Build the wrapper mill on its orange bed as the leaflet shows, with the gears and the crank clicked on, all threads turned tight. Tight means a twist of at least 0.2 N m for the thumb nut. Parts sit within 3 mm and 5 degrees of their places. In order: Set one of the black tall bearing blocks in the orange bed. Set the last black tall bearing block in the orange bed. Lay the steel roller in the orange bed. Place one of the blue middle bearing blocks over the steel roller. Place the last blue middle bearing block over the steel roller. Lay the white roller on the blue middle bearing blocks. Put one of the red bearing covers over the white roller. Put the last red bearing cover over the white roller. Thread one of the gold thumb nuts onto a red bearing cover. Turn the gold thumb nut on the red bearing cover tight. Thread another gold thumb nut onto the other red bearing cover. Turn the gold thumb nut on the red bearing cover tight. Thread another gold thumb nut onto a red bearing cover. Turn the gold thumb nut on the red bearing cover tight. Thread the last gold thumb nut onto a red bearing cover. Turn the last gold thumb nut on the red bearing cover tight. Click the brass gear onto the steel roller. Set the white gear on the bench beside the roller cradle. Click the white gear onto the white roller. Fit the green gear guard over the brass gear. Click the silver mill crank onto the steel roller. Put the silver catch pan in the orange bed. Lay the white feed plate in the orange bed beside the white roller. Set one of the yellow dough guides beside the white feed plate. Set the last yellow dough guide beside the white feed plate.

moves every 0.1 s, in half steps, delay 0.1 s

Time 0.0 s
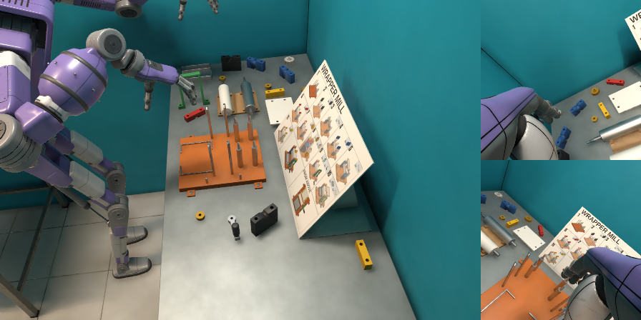C546 R442655454500600500596500528096t515488623i521606624m504606625r487607622e373628390 L456642552500600500404500472096t515512623i521394624m504394625r487393622e391642586

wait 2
R506504501
R512508503502500500500e509504505
R521512506504500502500e513508505
R529516509506500501500e517510506
R535522508e523510510
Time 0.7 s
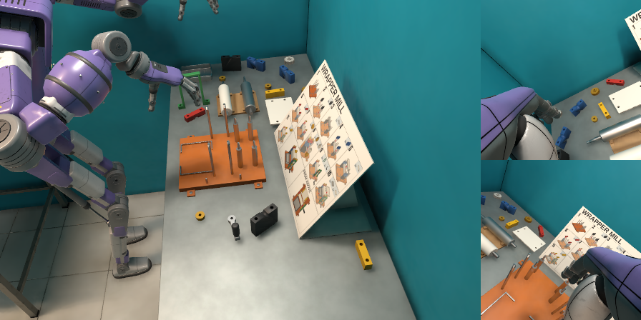C546 R445657455499600502596500528096t515488623i521606624m504606625r487607622e374629391 L456642552500600500404500472096t515512623i521394624m504394625r487393622e391642586

R541526510504500500500e525512511
R543530512504500500500e527510513
R547532509e529508513
R547534507e532506515
R547534505500500500500e532504515
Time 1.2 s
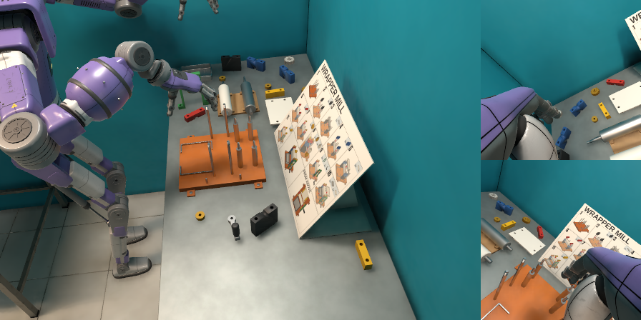C546 R457666457499600504596500528096t515488623i521606624m504606625r487607622e383631394 L456642552500600500404500472096t515512623i521394624m504394625r487393622e391642586

R543530504498500500500e529498513
R540530500496500498500e527496511
R534528499496500498500e521494508
R528522497496500498500e517494506
R522512496e513494505
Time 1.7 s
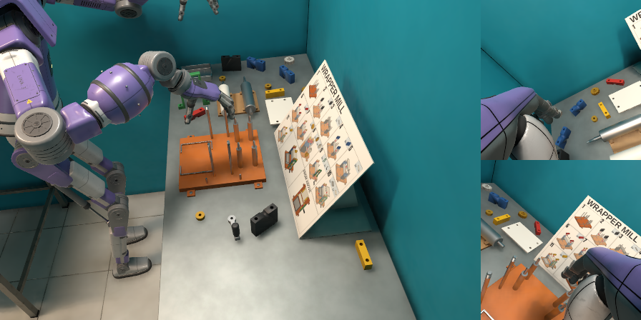C546 R466672457499600502596501528096t515488623i521606624m504606625r487607622e389631397 L456642552500600500404500472096t515512623i521394624m504394625r487393622e391642586

R512510497498500498500e506496501
R506506497
hold
hold
hold
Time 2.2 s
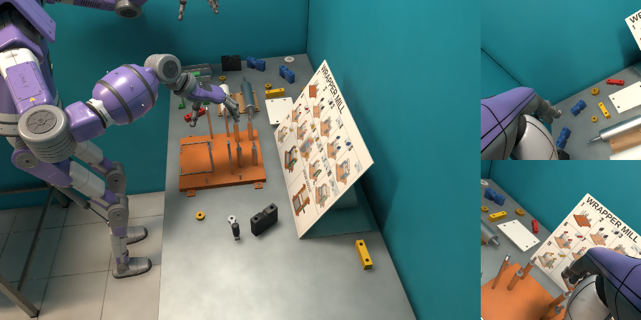C546 R468674457500600500596500528096t515488623i521606624m504606625r487607622e391630397 L456642552500600500404500472096t515512623i521394624m504394625r487393622e391642586

L504500500
L524494502e510480503
L548488501500498500500e519458506
L573484503500496500500e527434505
R500498500 L591480505500494500500e532416499
L599478506500494500500e533408487
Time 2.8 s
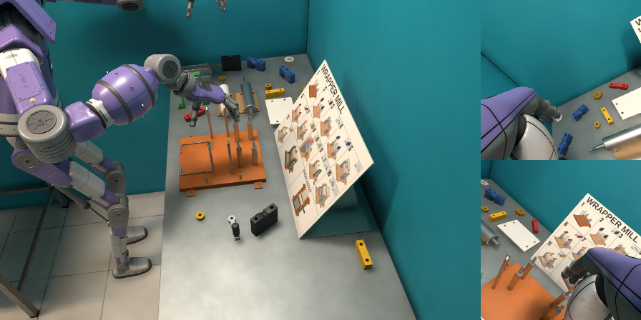C546 R468674457500600500596500528096t515488623i521606624m504606625r487607622e391630397 L467640552499600500405500470096t515512623i521394624m504394625r487393622e397629586

L595478504500494498500e531422469
L579480504
L559486502500496498500
L532492501
hold
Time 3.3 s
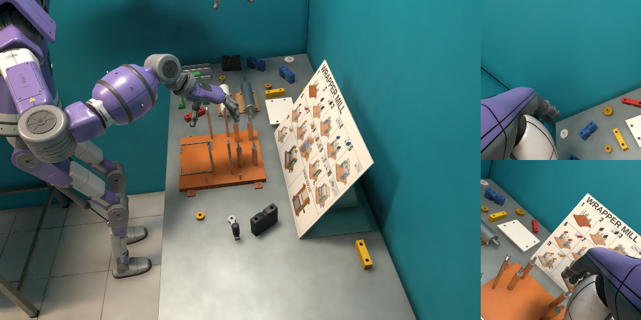C546 R468674457500600500596500528096t515488623i521606624m504606625r487607622e391630397 L486635554499600500406499466096t515512623i521394624m504394625r487393622e402616579

L502500500
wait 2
L500500500
hold
B501499499
B503496498
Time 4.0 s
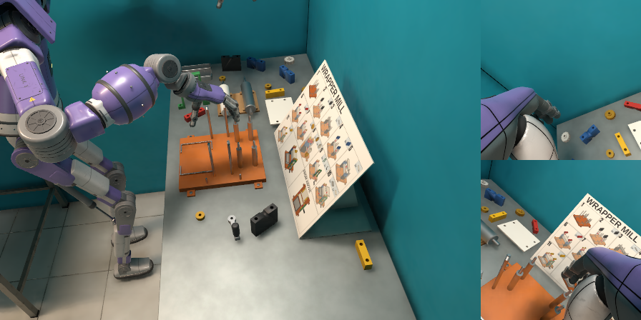C546 R468674457500600500596500528096t515488623i521606624m504606625r487607622e391630397 L487635554500600500406500466096t515512623i521394624m504394625r487393622e403615578

B506490495
B509485493
B512480490
B514476488
B517472486
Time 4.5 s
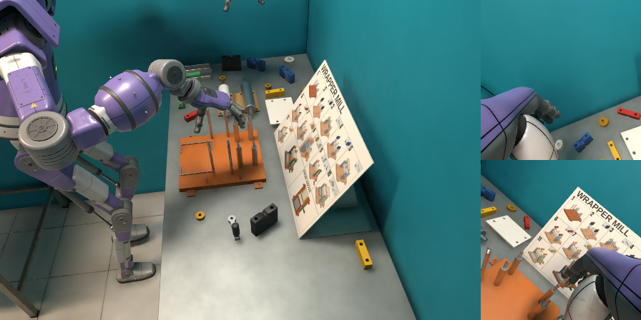C546 R474674446500600500597500525096t515488623i521606624m504606625r487607622e395630389 L496635543500600500405500469096t515512623i521394624m504394625r487393622e412615569

B519468485
B521466483
B522463481
B523461481
B523460481
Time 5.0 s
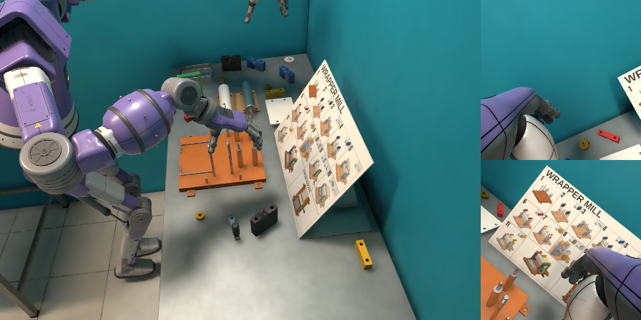C546 R484674426500600500598500520096t515488623i521606624m504606625r487607622e401630375 L511635521500600500403500474096t515512623i521394624m504394625r487393622e427615554

B523462481
B523462481
B523463481
B521464483
B519468484
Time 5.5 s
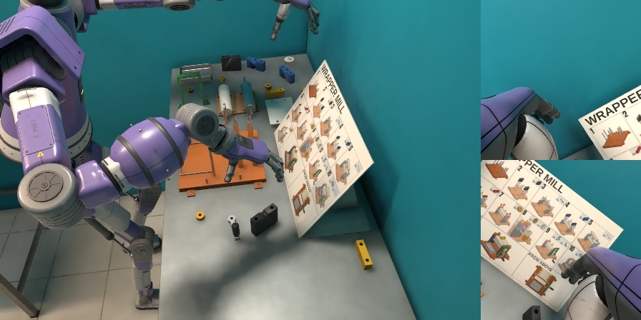C546 R496674397500600500599500513096t515488623i521606624m504606625r487607622e410630350 L530635489500600500402500481096t515512623i521394624m504394625r487393622e450615527

B517471486
B515476488
B512479490
B509484492
B507490494
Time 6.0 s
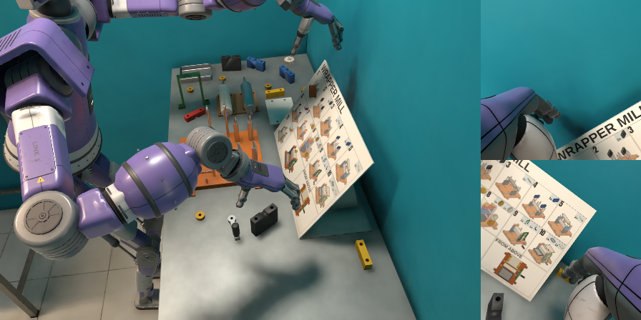C546 R501674381500600500600500509096t515488623i521606624m504606625r487607622e413630339 L539635472500600500401500485096t515512623i521394624m504394625r487393622e460615514

B504495497
hold
hold
hold
hold
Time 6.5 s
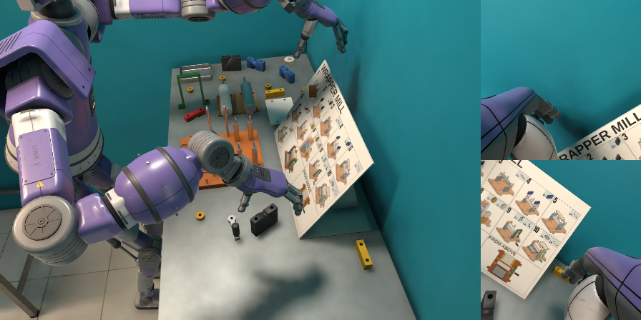C546 R502674378500600500600500508096t515488623i521606624m504606625r487607622e414630336 L541635470500600500401500486096t515512623i521394624m504394625r487393622e462615510

hold
hold
hold
hold
R500510500 L502512499e501522491
R498528501501500502500e503530501 L502530499501500502500e505560477
